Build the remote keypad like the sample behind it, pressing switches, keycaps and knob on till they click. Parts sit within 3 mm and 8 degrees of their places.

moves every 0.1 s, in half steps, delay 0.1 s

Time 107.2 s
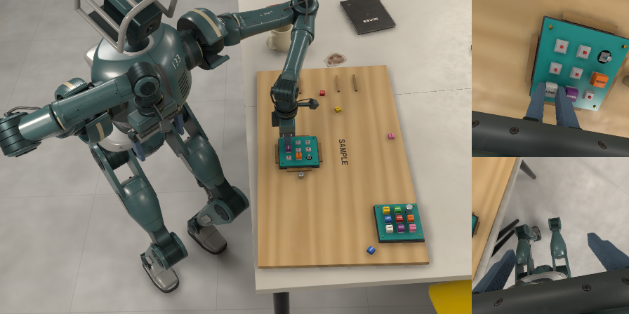C550 R437779490501600500425501433110e367738466 L516861560500600500499500400016e534789631

hold
hold
L502516499
L502504499499500503510
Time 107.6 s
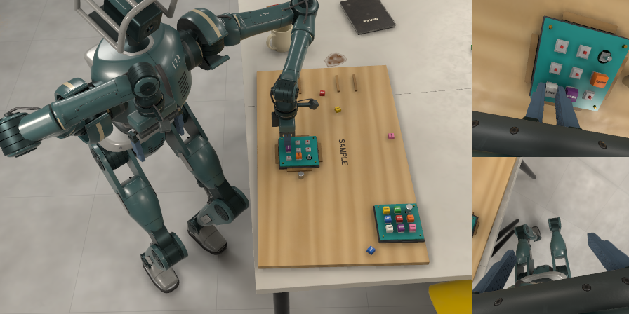C550 R437779490501600500425501433110e367738466 L516861560500600500499500400016e534789631

L502502499498500501505
hold
L499500498
L500496500
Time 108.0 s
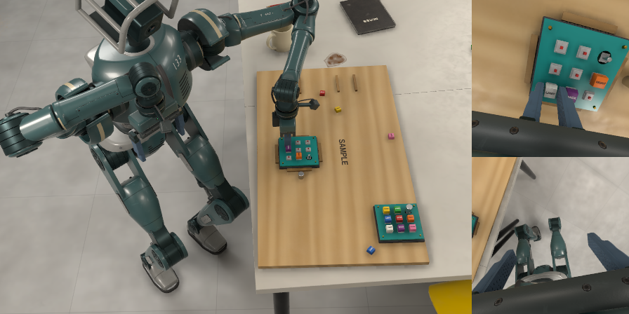C550 R438779490501600500425501433110e367738466 L517861560499600500499500400021e534789632

L500480500
L502468504500500500506
L514474527500504500500
L530488555500510500500
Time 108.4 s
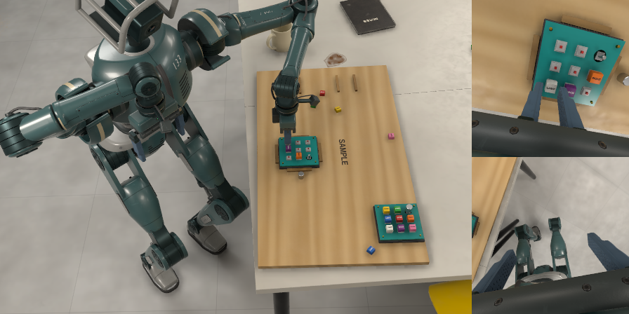C550 R438779490501600500425501433110e367738466 L518856563499600500498500400027e532788635

L543498582500516500500
L553500599502522499500
L560502609502526499500e418500598
L560502611500526500500e414504589
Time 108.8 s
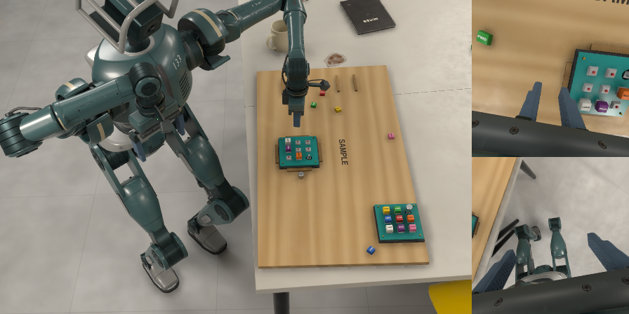C550 R438779490501600500425501433110e367738466 L529856583500600500483500401027e518787656

L556504607500524500500e418506572
L551510594500522500500e435502552
L536522565502514499500
L521528539502508499500
